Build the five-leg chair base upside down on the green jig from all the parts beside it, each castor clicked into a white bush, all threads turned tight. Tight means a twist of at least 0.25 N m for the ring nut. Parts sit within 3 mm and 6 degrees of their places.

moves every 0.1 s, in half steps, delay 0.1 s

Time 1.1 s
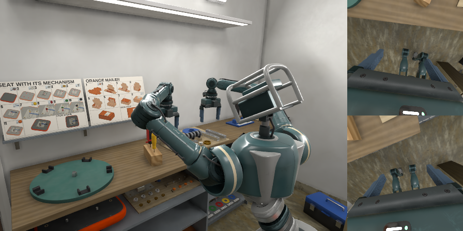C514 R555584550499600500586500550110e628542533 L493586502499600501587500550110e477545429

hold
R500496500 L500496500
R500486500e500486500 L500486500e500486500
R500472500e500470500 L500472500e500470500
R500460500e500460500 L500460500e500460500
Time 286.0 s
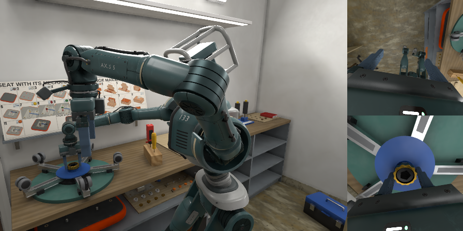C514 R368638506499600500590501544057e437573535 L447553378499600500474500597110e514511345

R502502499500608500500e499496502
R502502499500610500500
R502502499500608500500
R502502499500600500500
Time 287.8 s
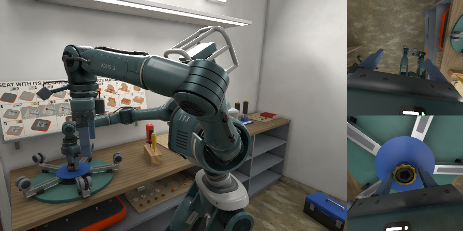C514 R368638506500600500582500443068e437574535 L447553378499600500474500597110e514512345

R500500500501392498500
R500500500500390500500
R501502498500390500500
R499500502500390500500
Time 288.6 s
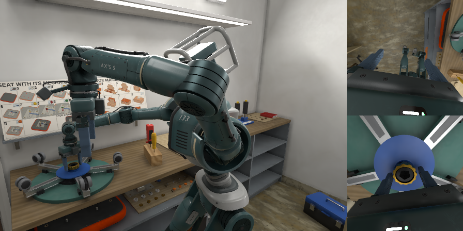C514 R368638506500600500550500587068e437573534 L447553378499600500474500597110e514512345

R500500500500390500500e498494499
R500500500501390498500
R500500500501392498500
R500502500500390500500
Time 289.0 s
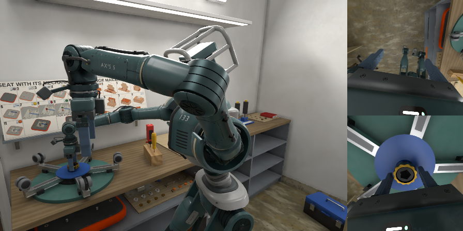C514 R368638506500600500469500595068e437573534 L447553378499600500474500597110e514511345

R500500500500390500500
R500500500500392500500e499494502
R501500498500390500500
R500498500500390500500
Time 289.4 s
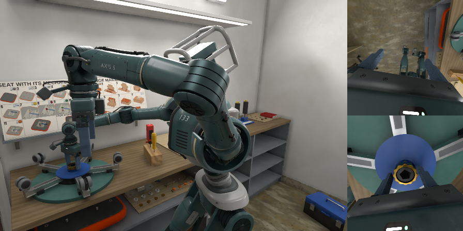C514 R368638505500600500409500540068e437573534 L447553378499600500474500597110e514512345

R499500502501390498500
R499500502501390498500
R500500500500398500500e499494502
R500500500500436500500
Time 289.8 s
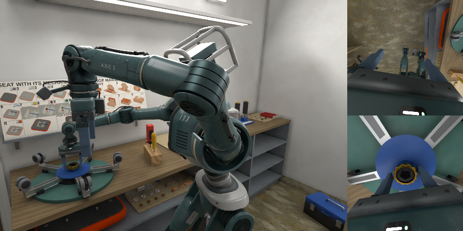C514 R368638506500600500409500459068e437573534 L447553378499600500474500597110e514512345

R500500500
hold
hold
R500500500500500500460
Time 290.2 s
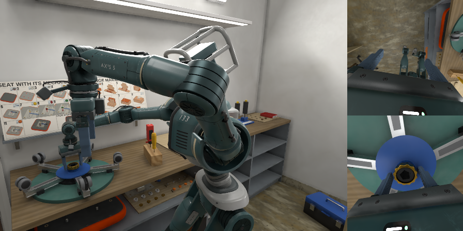C514 R368638506500600500423500436068e437572534 L447553378499600500474500597110e514512345

R500500500500500500460
R500500500500500500460
R502500501500500500460
R502500501500500500490
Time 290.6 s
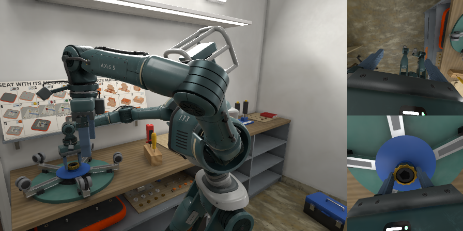C514 R368638506500600500424500435057e437572534 L447553378499600500474500597110e514512345

R502500501500500500490
R502500501500526500490
R502500501500570500500
R502500501500600500500
R502500501500610500500
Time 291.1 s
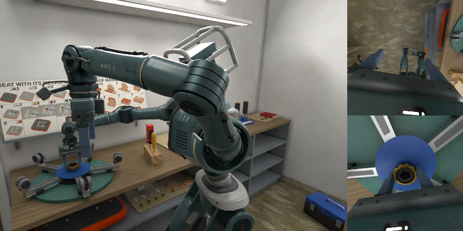C514 R368638505500600500406500465057e437573534 L447553378499600500474500597110e514512345

R502500501500610500500e498496499
R502500501499612502500
R502500501501612502500
R502500501502610501500
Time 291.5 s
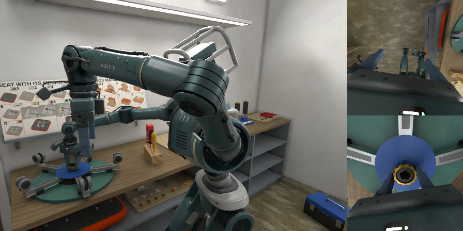C514 R368638505500600499411500546057e437573534 L447553378499600500474500597110e514512345

R502498501502612501500
R502498501502612501500e498496499
R502498501502610501500
R502498501502612501500
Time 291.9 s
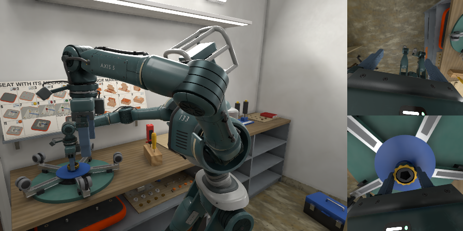C514 R368638506500600499474501596057e437573534 L447553378499600500474500597110e514512345

R504498501502612501500
R502498501502610501500
R502498499502612499500e499496496
R502498499502612499500
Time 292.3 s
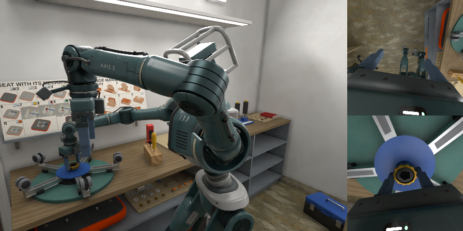C514 R368638506499600499554501584057e437574535 L447553378499600500474500597110e514512345

R502498499502612499500
R502498499502610499500
R502498499500610500500e496494499
R502498499500610500500
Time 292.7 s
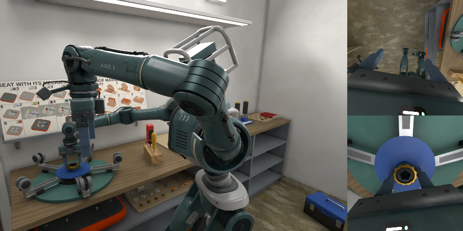C514 R368638506499600500599501515057e437574535 L447553378499600500474500597110e514512345

R502498499500610500500
R502498499500610500500
R502496499500586500500
R502496499500542500500
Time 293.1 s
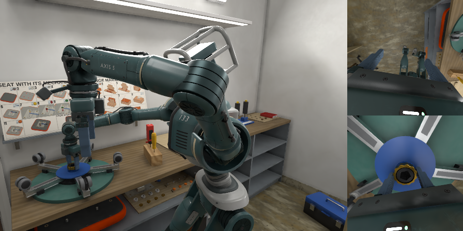C514 R368638506500600500579500439057e437574535 L447553378499600500474500597110e514512345

hold
hold
R501498498500498500511
R501500498500490500500
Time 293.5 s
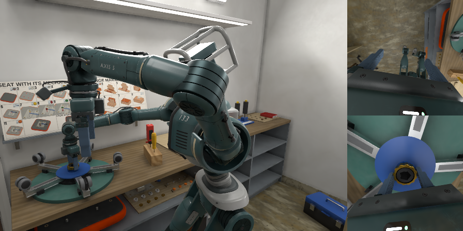C514 R368638506500600500572500431057e437574535 L447553378499600500474500597110e514512345

R500500500500452500500
R499502502500412500500
R502502501500394500500e501494504
R502500501501392498500
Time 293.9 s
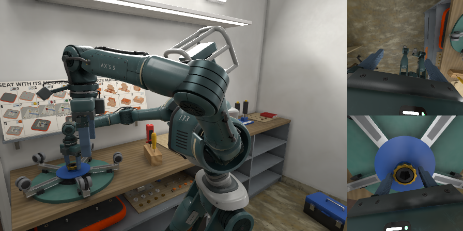C514 R368638506500600500595500469068e437575534 L447553378499600500474500597110e514512345

R498498499501390498500
R498500499500390500500
R500500500498390499500
R499500502498390499500e499494502
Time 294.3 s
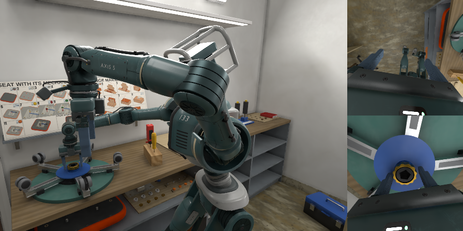C514 R368638505500600500587500550068e437574534 L447553378499600500474500597110e514511345

R500500500500390500500
R500500500500390500500
R500500500501390498500
R500500500501390498500
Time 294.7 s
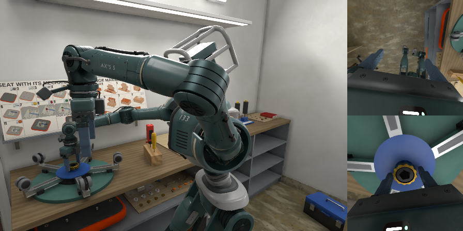C514 R368638506500600500521500598068e437573535 L447553378499600500474500597110e514511345

R501500498500390500500e499492502
R500500500500392500500
R499498502500392500500
R500500500501390498500
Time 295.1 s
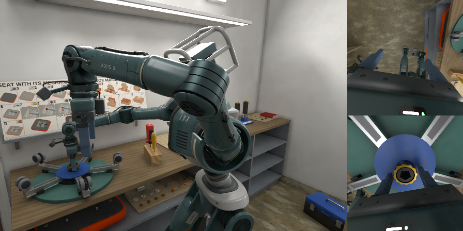C514 R368638506500600500441500581068e437573535 L447553378499600500474500597110e514512345

R500502500501390498500
R500502500500390500500
R500500500500390500500e499494502
R500498500501390498500
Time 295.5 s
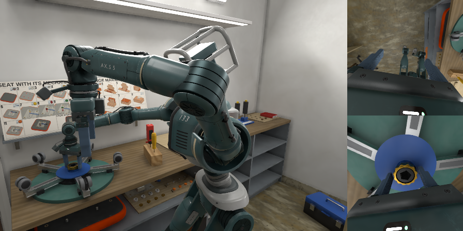C514 R368638506500600500401500510068e437574534 L447553378499600500474500597110e514512345

R500498500501392498500
R500500500498398499500
R500502500498436499500
R500502500500478500500
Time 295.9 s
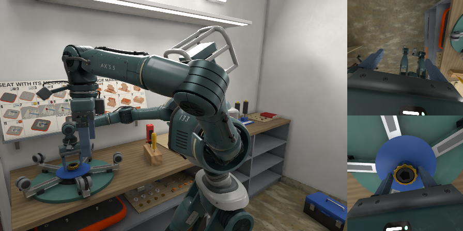C514 R368638506500600500421500439068e437573534 L447553378499600500474500597110e514512345

hold
hold
R500500500500500500460
R500500500500500500460
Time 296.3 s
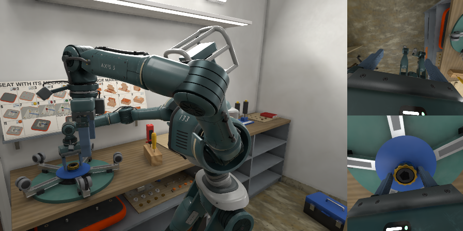C514 R368638505500600500424500435068e437573534 L447553378499600500474500597110e514512345

R500500500500500500460
R502500501500500500460
R502500501500508500490
R502500501500546500490e499492502
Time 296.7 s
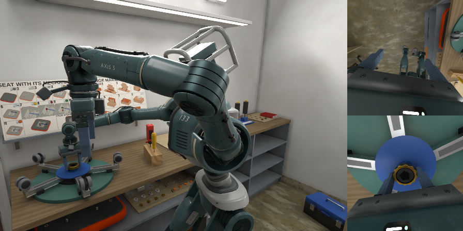C514 R368638505500600500423500436058e437573534 L447553378499600500474500597110e514512345

R502500501500588500490
R502500501500608500500
R502498501502612501500
R502498501502612501500
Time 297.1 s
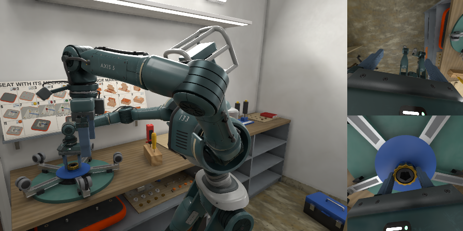C514 R368638505500600500400500506058e437573534 L447553378499600500474500597110e514512345

R502498501502610501500
R502498501502612501500e500494500
R502498501502612501500
R504498501502610501500
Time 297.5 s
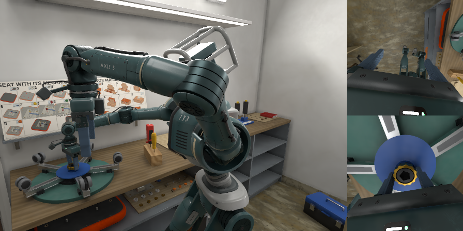C514 R368638505500600499429501571058e437573534 L447553378499600500474500597110e514512345

R504498501502612501500
R504498501502612501500
R504498501502612501500e498496501
R504498501502612501500
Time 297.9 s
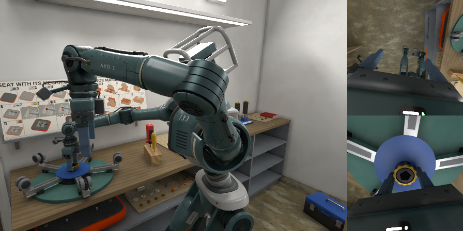C514 R368639506500600499505501600058e437574534 L447553378499600500474500597110e514512345

R504498499502610501500
R504498499502612499500
R504498499502612499500
R502498499502610499500e499496496
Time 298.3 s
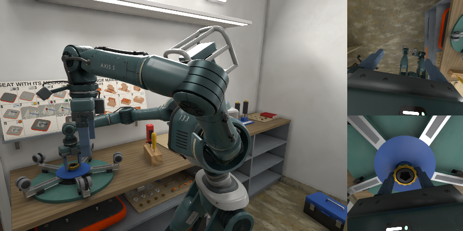C514 R368639506499600499578501563058e438574535 L447553378499600500474500597110e514512345

R502498499502610499500
R502496499501612498500
R502496499500610500500
R502496499500610500500e498496499
